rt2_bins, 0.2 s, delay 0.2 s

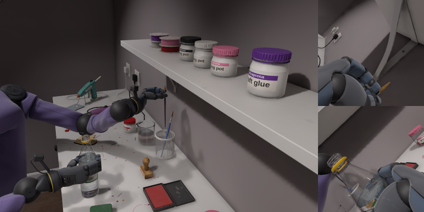R 548 161 123, -13 99 -4, 99 13 1, 37, tips 17 15 105, 26 68 106, 7 68 106. L 678 467 268, 80 59 -2, 59 -80 -1, 2, tips 17 -31 106, 26 -48 106, 7 -48 106. Camera 1053 -447 622, -36 85 -38, 92 40 1

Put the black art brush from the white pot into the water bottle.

0 128 128 128 128 128 128 184 128 128 128 128 128 128 128 128 128 125 138 126 132 125 127 254 128 128 128 128 128 128 128 128 128
